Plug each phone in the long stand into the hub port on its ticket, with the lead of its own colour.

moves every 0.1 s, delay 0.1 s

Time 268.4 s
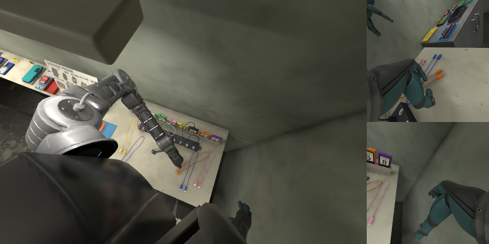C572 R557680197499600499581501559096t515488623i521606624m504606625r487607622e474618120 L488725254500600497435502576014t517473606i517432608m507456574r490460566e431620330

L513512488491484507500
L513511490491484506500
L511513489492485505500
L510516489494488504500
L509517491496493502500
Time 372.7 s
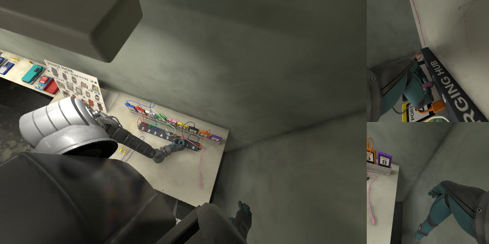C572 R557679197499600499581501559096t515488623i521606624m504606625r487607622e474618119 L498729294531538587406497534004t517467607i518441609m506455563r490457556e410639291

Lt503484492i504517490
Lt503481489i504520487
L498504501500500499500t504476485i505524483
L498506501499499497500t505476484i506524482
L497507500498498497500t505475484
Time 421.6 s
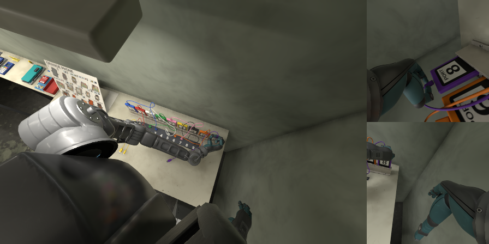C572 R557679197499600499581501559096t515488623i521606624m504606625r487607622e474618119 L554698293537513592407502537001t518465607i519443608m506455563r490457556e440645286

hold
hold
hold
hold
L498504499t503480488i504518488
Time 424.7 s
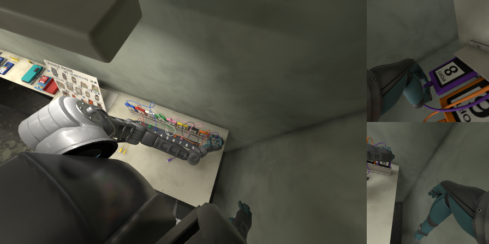C572 R557679197499600499581501559096t515488623i521606624m504606625r487607622e474618119 L555699293540511591408502540000t515464606i518443608m506455563r490457556e440645286

hold
L499501500t503485491i503515490
Lt501496498i501504498
L499501500t500502500i500499500
L500500500t500504501i499496500
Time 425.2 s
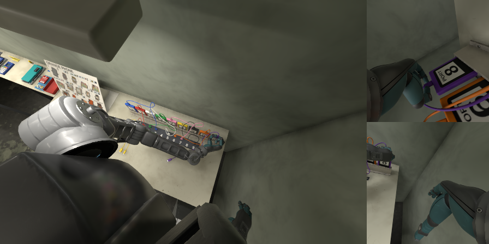C572 R557679197499600499581501559096t515488623i521606624m504606625r487607622e474618119 L555699293539512591408501539001t515465606i519442608m506455563r490457556e440645286

L500500499t500507500i498492499m500500501r500500501
L499499498t502508501i499491499m500501506r500501505
Lt502504500i499495500m500502507r500502507
Li500499500m500501507r500503507
Lt501499499m500500506r500501505
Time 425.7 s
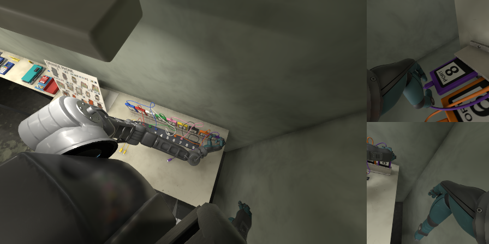C572 R557679197499600499581501559096t515488623i521606624m504606625r487607622e474618119 L554699292539512591408501539012t517473607i517434608m506457569r490460562e440645286

Lr500500504
L500500500m500499503
L499499496
L496498492
L493498486499501502500
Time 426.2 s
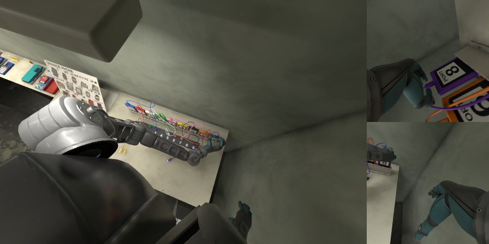C572 R557679197499600499581501559096t515488623i521606624m504606625r487607622e474618119 L554698291539512591408501539012t517472606i517434608m506456574r490460566e440646286

L490498484497502504500
L489497486493504508500
L487497488490506511500t500502501i500498500
L486496490488508513500
L485497490488508513500
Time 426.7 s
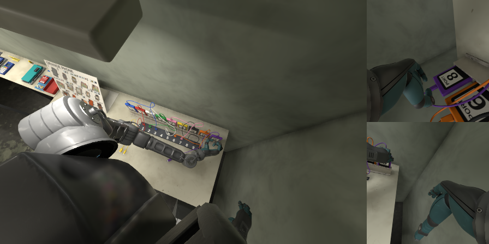C572 R557679197499600499581501559096t515488623i521606624m504606625r487607622e474618119 L548698283543530585412493547014t517473607i518433608m506456574r490460566e429645287

L482497490488508513500
L480498490488508514500
L477498491488508514500
L475499491488507514500e488487531
L471501491487507514500
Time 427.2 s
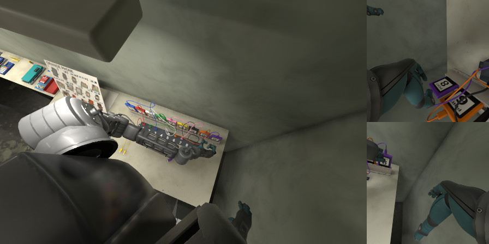C572 R557679197499600499581501559096t515488623i521606624m504606625r487607622e474618119 L537697278544557570423484561014t517474607i517432608m506456574r490460566e419640297

L469501493487508514500
L467502493487508514500
L465503494488507514500
L463504494488507514500
L461505496487508514500
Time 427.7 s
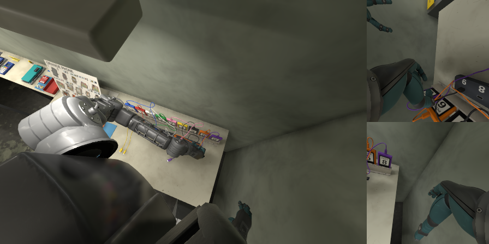C572 R557679197499600499581501559096t515488623i521606624m504606625r487607622e474618119 L519699273535579550437481575014t517474607i517432608m506456574r490460566e414630313

L460505497487508514500
L459506497487507515500
L459508497487507515500
L459509498487508514500
L459510498488508514500
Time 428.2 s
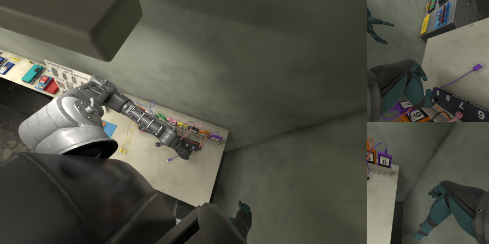C572 R557679197499600499581501559096t515488623i521606624m504606625r487607622e474618119 L497703271518595526453485587014t517474607i517432608m506456574r490460566e411617327

L459511498488508514500
L461513499487507514500
L463513501487507514500
L466514500487508515500
L470516500488508514500
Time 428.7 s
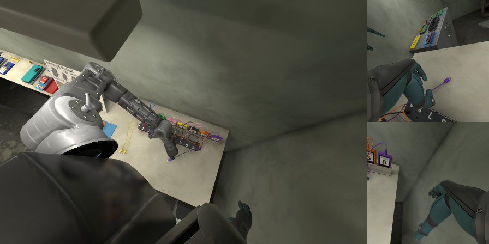C572 R557679197499600499581501559096t515488623i521606624m504606625r487607622e474618119 L476710270496600504469495595014t517474607i517432608m506456574r490460566e412610333

L474518500488507513500
L477519499490506511500
L484519499494503507500
L489517499498501503500
L495512500
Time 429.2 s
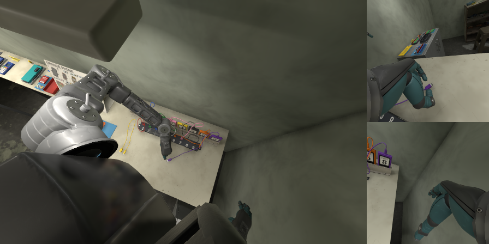C572 R557679197499600499581501559096t515488623i521606624m504606625r487607622e474618119 L465720269480598492477503597014t517474607i517432608m506456574r490460566e415614331

hold
L501502500
L500500500
hold
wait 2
L500500500500502500500
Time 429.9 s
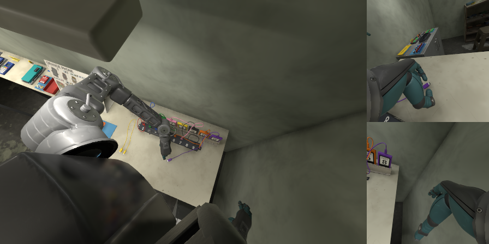C572 R557679197499600499581501559096t515488623i521606624m504606625r487607622e474618119 L465721269480598492477503597014t517474607i517432608m506456574r490460566e415614331

L500499500500505500500
L501498499500509500500
L501497497500512500500
L503498495500516500500
L504499494500518500500
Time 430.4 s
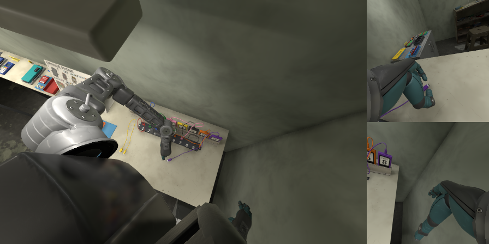C572 R557679197499600499581501559096t515488623i521606624m504606625r487607622e474618119 L465720269480598496494503600014t517474607i517432608m506456574r490460566e419616330

L505500492500519500500
L505501490500519500500
L506503489500520500500e527512495
L507505488500519501500
L507506487500519501500
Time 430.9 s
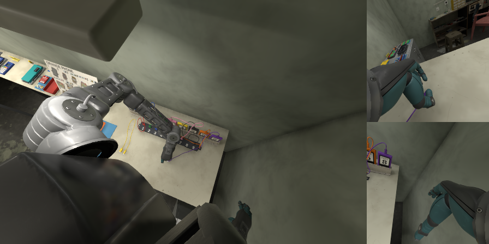C572 R557679197499600499581501559096t515488623i521606624m504606625r487607622e474618119 L468721264480598503529503596014t517474607i517432608m506456574r490460566e431622328

L506506486500519500500
L507507486500519500500
L508509486500519500500
L508510485500519500500
L507510486500519500500
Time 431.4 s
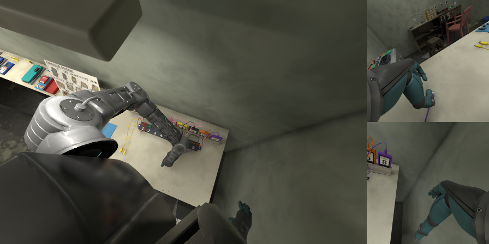C572 R557679197499600499581501559096t515488623i521606624m504606625r487607622e474618119 L472725257482598509559503581014t517474607i517432608m506456574r490460566e445629320

L506510487500519500500
L506511488500519500500
L506511488500519500500
L505511490501520500500
L504511491500519500500
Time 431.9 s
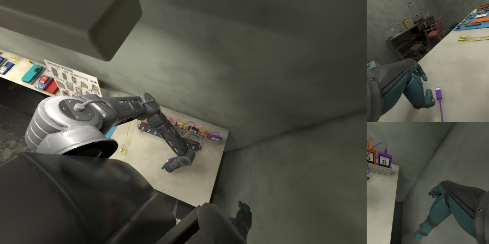C572 R557679197499600499581501559096t515488623i521606624m504606625r487607622e474618119 L475731252486598515583503556014t517474607i517432608m506456574r490460566e457634310

L503511493500517500500
L502511495500512500500
L502510497500507499500
L500507499
L500503499500500500500
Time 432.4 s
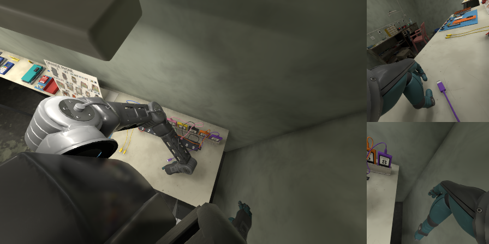C572 R557679197499600499581501559096t515488623i521606624m504606625r487607622e474618119 L476736250490598518592502539014t517474607i517432608m506456574r490460566e462636303

L500501500
hold
hold
hold
L500500500500498500500
L500500500500496500500
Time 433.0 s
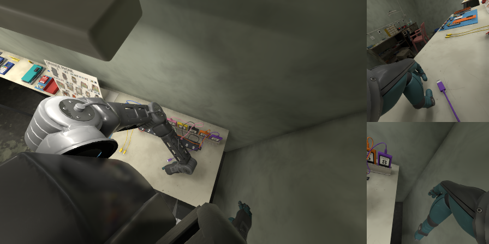C572 R557679197499600499581501559096t515488623i521606624m504606625r487607622e474618119 L476736249490598518592502539014t517474607i517432608m506456574r490460566e462636303

L500499500500491500500
L501498501500487500500
L501497503500484500500
L502497504500482500500
L503497504500481500500e488496513
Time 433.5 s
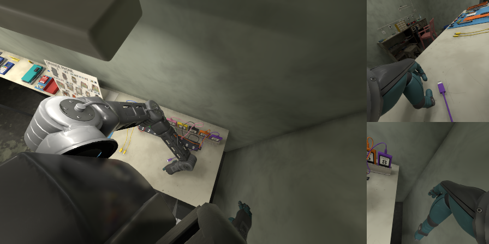C572 R557679197499600499581501559096t515488623i521606624m504606625r487607622e474618119 L476735250486598515582503557014t517474607i517432608m506456574r490460566e457635307

L503497505500480500500e488495513
L503497506500480500500
L503497506500481500500
L503498506500481500500
L504498506500481500500
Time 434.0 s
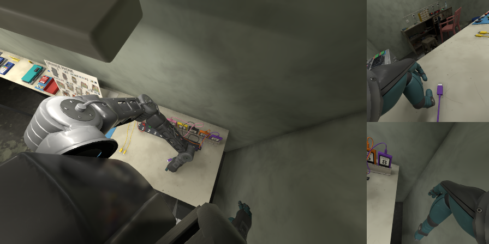C572 R557679197499600499581501559096t515488623i521606624m504606625r487607622e474618119 L478734252482598510557503582014t517474607i517432608m506456574r490460566e450634313

L504498507500480500500
L504498508500480500500
L503498508500481499500
L504498508500481499500
L504499507499481500500
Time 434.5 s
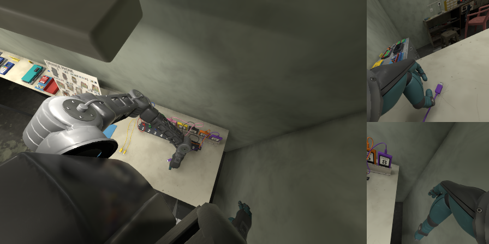C572 R557679197499600499581501559096t515488623i521606624m504606625r487607622e474618119 L480733256480598503526502597014t517474607i517432608m506456574r490460566e441632317

L504499507499481500500
L503500506500481500500
L502500506500480500500
L503501506500480500500
L503501506500481500500
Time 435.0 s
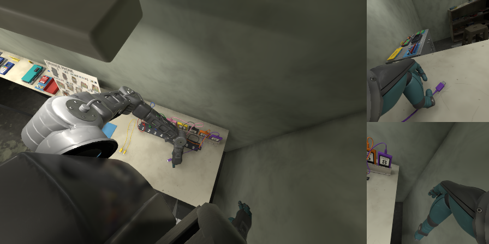C572 R557679197499600499581501559096t515488623i521606624m504606625r487607622e474618119 L482733258480598495491503600014t517474607i517432608m506456574r490460566e432630319

L502502505500482500500
L501502504500483499500
L501502502500487499500
L501502501500492500500
L501503501500496500500
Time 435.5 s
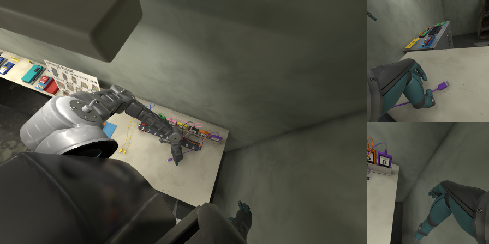C572 R557679197499600499581501559096t515488623i521606624m504606625r487607622e474618119 L483733260482598489463504593014t517474607i517432608m506456574r490460566e425629319

hold
hold
hold
hold
L493503497e499499502
L486507494
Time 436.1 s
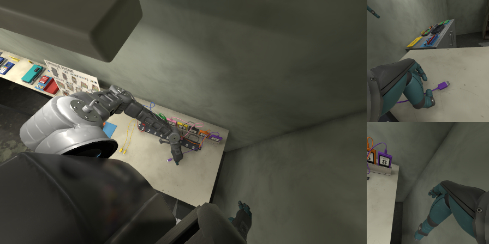C572 R557679197499600499581501559096t515488623i521606624m504606625r487607622e474618119 L483734260482598489461504592014t517474607i517432608m506456574r490460566e425629319

L482516493500499500500
L483523493t500495500i500505500
L489522495
L495515499i500505500
L499507501i501505500
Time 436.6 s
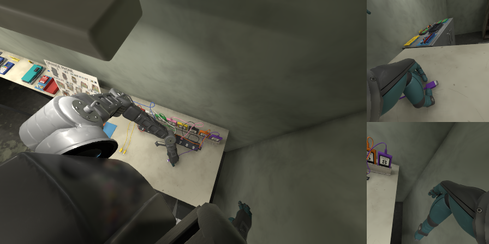C572 R557679197499600499581502559096t515488623i521606624m504606625r487607622e474618119 L475743257482598488460504592008t517470607i518436608m506456574r490460566e424632315

L500503500t500499500i500505500
Lt500499501i501505500
Lt500502500i500501499
Lt500499499i501502498m500500499r500500499
Lt500496498i501504497m500500497r500500497
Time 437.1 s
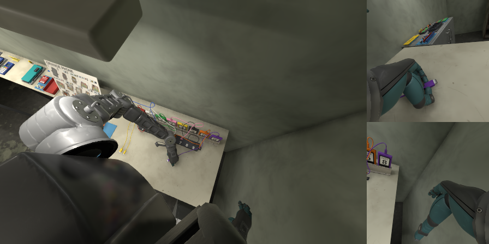C572 R557679197499600499581501559096t515488623i521606624m504606625r487607622e474618119 L476743257482598489460504592006t518469605i518440607m506456574r490460566e424632315

hold
Li501505499m500500497r500500497
Lm500500497r500500497
Lm500500497
L499501499t500496499i501507497m500500497r500500497
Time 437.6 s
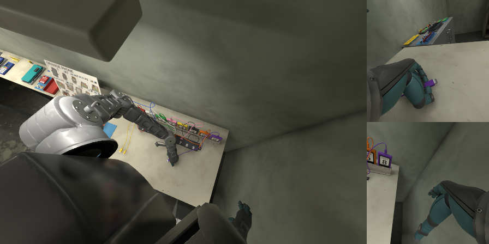C572 R557679197499600499581501559096t515488623i521606624m504606625r487607622e474618119 L476743257482598489460504592004t518467605i519440608m506456569r490459561e424632315

L499496499t500491496i501512494m500500497r500499497
L499491500501499500500t501487494i502515492m500500497
L500488502502495499500t500489494i502513492m500500497r500499498
L501487502504490498500t500491496i502510495m500500497r500499498
L501487501505486497500t500493497i502509496m500499498r500499498
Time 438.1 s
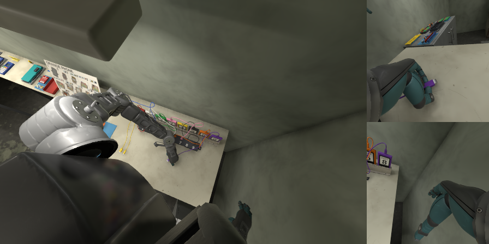C572 R557679197499600499581501559096t515488623i521606624m504606625r487607622e474618119 L476739258484598490454501589004t518467606i518441608m506456564r490458557e420629317

L502487501506484496500m500499498
L503487501508483495500r500499499
L504486501509483495500
L505487501509484495500
L506488503510484496500t500492496i501510494
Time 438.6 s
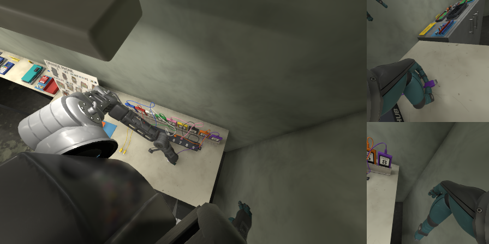C572 R557679197499600499581501559096t515488623i521606624m504606625r487607622e474618119 L478732259494600500430496572004t518467606i519441609m506455562r490457556e406626314

L508489505512485496500t500493496i501509495
L508489505514486496500t501492496i502510495
L509490506515487496500t501490495i503511493
L510491507515487496500t501489494i503513492
L511492508516489496500t501487493i502514491
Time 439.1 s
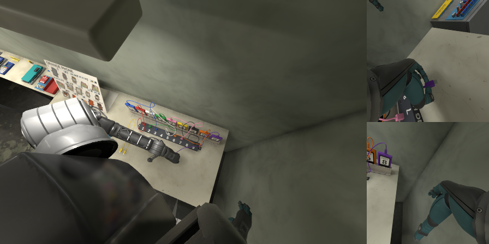C572 R557679197499600499581502559096t515488623i521606624m504606625r487607622e474618119 L483726262498598521414487549004t518467606i522441609m506455562r490457556e392629293

L511492508517490496500t501486493i499515491
L512493508518492496500t502485492i499516490
L513494508518493496500
L514496509518494495500
L513497509519495494500
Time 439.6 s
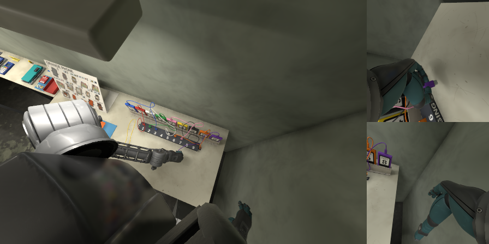C572 R557679197499600499581501559096t515488623i521606624m504606625r487607622e474618119 L490722268500587549407482531004t518467606i520441609m506455562r490457556e390632269

L513498510519497494500
L513498510519499494500
L513499511519501493500t502487493i502515491
L512500510518501492500t502491496i501510494
L512501511518502491500t501494496i501508495
